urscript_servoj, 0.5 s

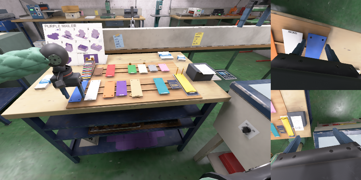R joints 0 113 14 91 114 -102 7, 599 -718 308, 0 0 -100, 0 -100 0, 110. L joints 92 53 -84 128 95 -95 -113, 593 180 29, 0 0 -100, 14 99 0, 66. Torso joints 472. Camera 141 -23 400, 74 -18 -65, -24 -97 0
servoj([0.0047, 1.9656, 0.2446, 1.5930, 1.9810, -1.7867, 0.1169]) # right
rq_move(0) # right
servoj([1.5992, 0.9283, -1.4717, 2.2376, 1.6551, -1.6549, -1.9677]) # left
rq_move(101) # left
set_torso([0.472])

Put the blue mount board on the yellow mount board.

servoj([1.5966, 0.9259, -1.4733, 2.2361, 1.6531, -1.6556, -1.9670]) # left
rq_move(131) # left
